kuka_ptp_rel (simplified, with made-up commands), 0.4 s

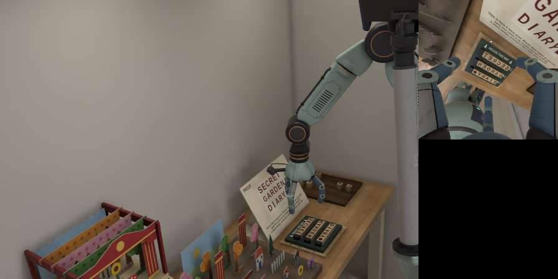R joints -46 20 119 -9 37 111, 280 299 150, 0 0 -100, 53 -85 0, 109, tips 0 -63 147, 54 31 147, -54 31 147. Torso joints 287. Base. Camera -822 1017 943, 86 -33 -39, -40 -91 -10

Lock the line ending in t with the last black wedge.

END
